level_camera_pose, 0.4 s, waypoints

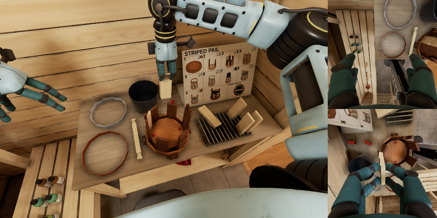R 7 338 393, 1 100 -3, 17 -3 -98, 5, tips 18 -10 130, 19 11 130, -19 11 130, -19 -10 130. L -354 308 225, 0 100 0, 96 0 26, 112, tips 19 66 131, 19 -66 131, -19 -66 131, -19 66 131. Base. Head -15 54. Camera 1460, 0 81 58, 100 0 0
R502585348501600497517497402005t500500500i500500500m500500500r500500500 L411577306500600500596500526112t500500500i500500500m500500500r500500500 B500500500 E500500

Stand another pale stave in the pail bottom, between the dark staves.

R499611344500600499526499403000t500512495i500478488m500478488r500521489 L412577306
